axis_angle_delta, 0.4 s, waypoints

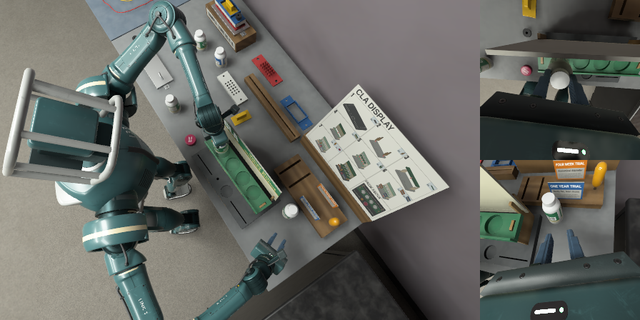R 510 -330 958, 56 47 -69, 65 -76 1, 28. L 378 57 1064, 8 3 -100, 23 -97 -1, 35. Base. Camera 381 -306 2005, 5 27 -96, 98 -21 -1

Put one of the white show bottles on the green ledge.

right position: 0.0 0.0 0.0
left position: 0.0 0.0 -1.2; rotation: -0.23 -0.39 -0.89 0.3; gripper: 0.0
base: 0.0 0.0 0.0
